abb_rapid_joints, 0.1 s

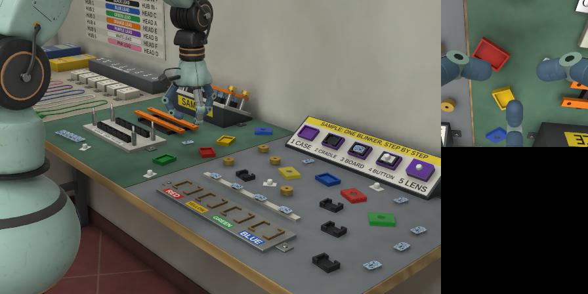R joints -11 25 109 -2 37 -55, 437 91 883, 0 0 -100, 38 93 0, 46, tips 0 -31 133, 27 15 132, -27 15 132. Torso joints 253. Base. Camera -369 -965 1327, 60 71 -36, 76 -65 0
MoveAbsJ [-11.2,24.9,109.2,-2.4,37.3,-55.0], vmax, fine, tool0;
g_MoveTo 45.7;
Set_thumb [0.0,-31.3,132.7];
Set_index [26.5,15.4,132.4];
Set_middle [-26.6,15.4,132.4];
Set_torso [253.3];
Set_base [0.0,0.0,0.0];

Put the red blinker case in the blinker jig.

MoveAbsJ [-9.6,26.7,109.4,-2.7,35.0,-54.2], vmax, fine, tool0;
g_MoveTo 46.7;
Set_thumb [0.0,-31.5,132.7];
Set_index [27.0,15.6,132.4];
Set_middle [-27.0,15.6,132.4];
Set_base [-0.3,-0.2,0.0];
